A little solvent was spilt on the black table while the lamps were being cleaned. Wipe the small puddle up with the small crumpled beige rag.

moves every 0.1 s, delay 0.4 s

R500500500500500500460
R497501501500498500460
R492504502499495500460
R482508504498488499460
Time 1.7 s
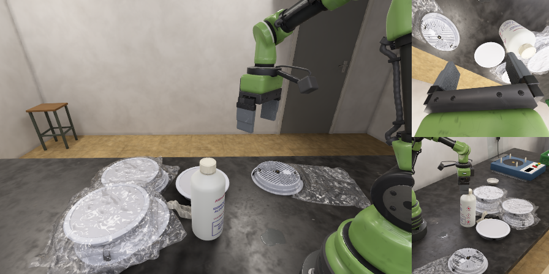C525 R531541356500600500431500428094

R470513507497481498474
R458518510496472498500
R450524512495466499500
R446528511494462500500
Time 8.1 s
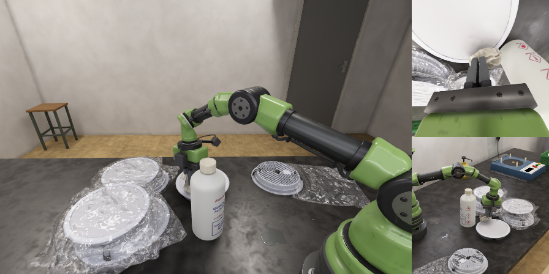C525 R492592366504599484578487439002

R553507460504507499500
R547510455504507499500
R542513450504507499500
R538515450504507499500
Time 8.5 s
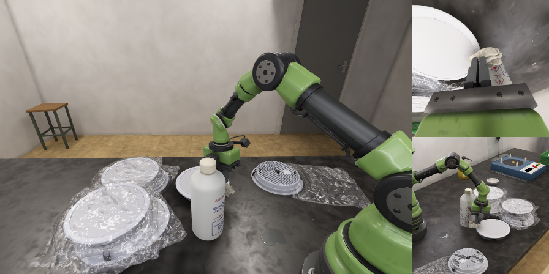C525 R515592363504599487574489434002

R529514458504506500500
R522512470503505499500
R515511479502504500500
R512510482501503501500
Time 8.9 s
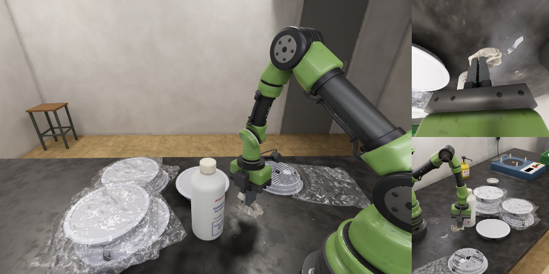C525 R530595350503600491569492428002

R510511482501503501500
R509515486
R508520490501502500500
R507520493499501499500
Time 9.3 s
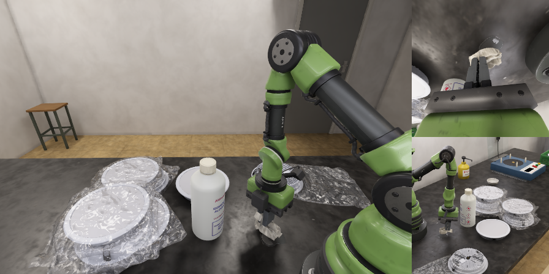C525 R539600337503600496564495423002

R508516496
R509509502
R509504508500500501500
R503502512501500501500
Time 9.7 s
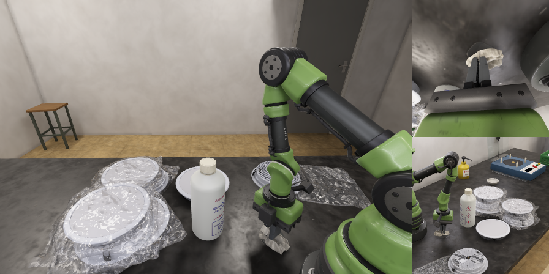C525 R542606332502600497562496421002

R495501512502500501500
R488501507
R486501501
R489502493
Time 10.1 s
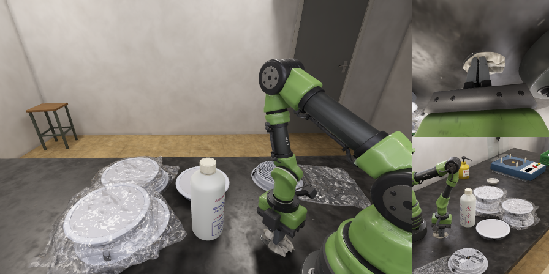C525 R545609333502600495562495422002

R495502488500500500500
R503501486498500498500
R510501487495500497500
R514501493494500497500
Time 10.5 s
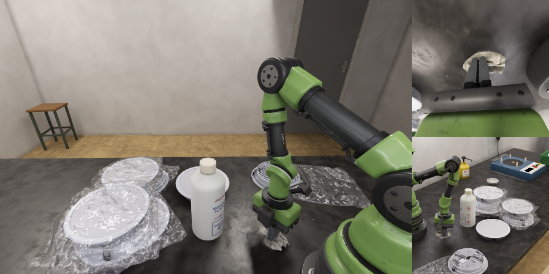C525 R542609335502600497562496421002

R516501500
R512502509500500501500
R507502514504500502500
R499501516505500502500
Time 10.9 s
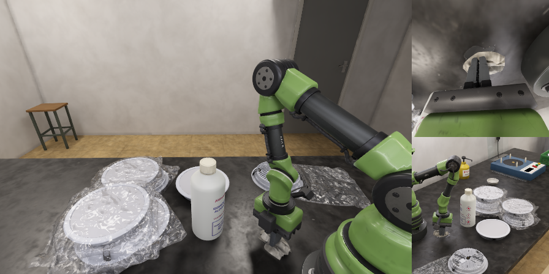C525 R543609330504600494562493422002

R493501516504500502500
R487501513
R484501508
R483501501501500500500
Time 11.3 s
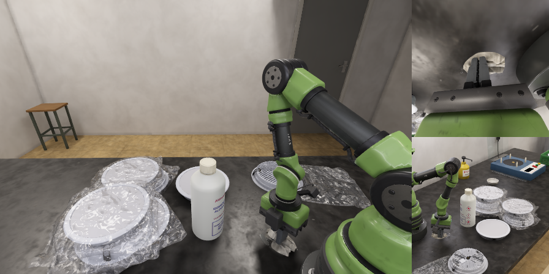C525 R547609333503600494562493422002

R485501495
R489501489
R494501486500500500500
R500501484499500499500
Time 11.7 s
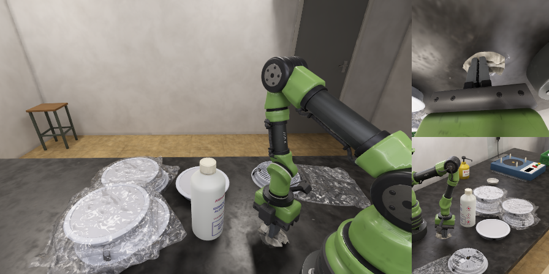C525 R543609337502600496562496422002

R506501484498500498500
R511501485495500497500
R515501488493500496500
R517501494493500496500
